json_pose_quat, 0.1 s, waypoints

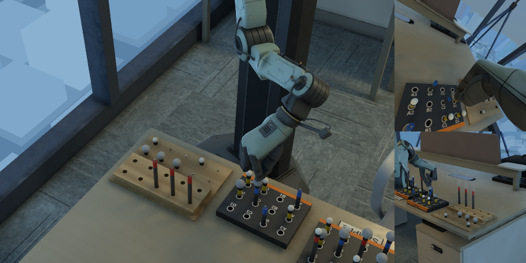R 395 438 138, 7 -1 -100, 96 -26 7, 0, tips 19 45 149, 23 57 149, 8 53 86, -13 49 77. Camera 1146 1079 1204, -47 -56 -68, -76 64 0
{"arm": {"position": [0.395, 0.438, 0.138], "rotation": [0.027, 0.793, 0.608, 0.025], "gripper": 0.000, "thumb": [0.019, 0.045, 0.149], "index": [0.023, 0.057, 0.149], "middle": [0.008, 0.053, 0.086], "ring": [-0.013, 0.049, 0.077]}}

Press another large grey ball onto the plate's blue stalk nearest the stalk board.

{"arm": {"position": [0.394, 0.438, 0.140], "rotation": [0.025, 0.793, 0.608, 0.022], "gripper": 0.001, "thumb": [0.020, 0.052, 0.147], "index": [0.023, 0.055, 0.147], "middle": [0.007, 0.053, 0.086]}}
